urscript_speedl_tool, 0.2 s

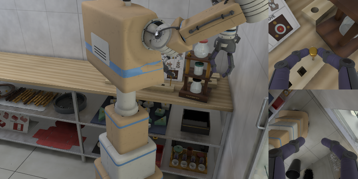R 351 418 884, 0 100 0, 54 0 -84, 33, tips 0 -25 146, 0 24 147. L 253 717 1465, 61 71 36, 51 0 -86, 14, tips 0 15 146, 0 -15 146. Base. Camera 838, 0 49 87, 100 0 0

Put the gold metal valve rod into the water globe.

speedl(in_tool([0.000, 0.000, 0.000, 0.00, 0.00, 0.00]), a=5) # right
rq_move(188) # right
set_thumb([0.000, 0.000, 0.000]) # right
set_index([0.000, 0.000, 0.000]) # right
speedl(in_tool([0.004, -0.001, -0.002, 0.00, 0.00, 0.00]), a=5) # left
rq_move(255) # left
set_thumb([0.000, -0.014, -0.006]) # left
set_index([0.000, 0.016, -0.009]) # left
set_base([0.000, 0.000, 0.00])
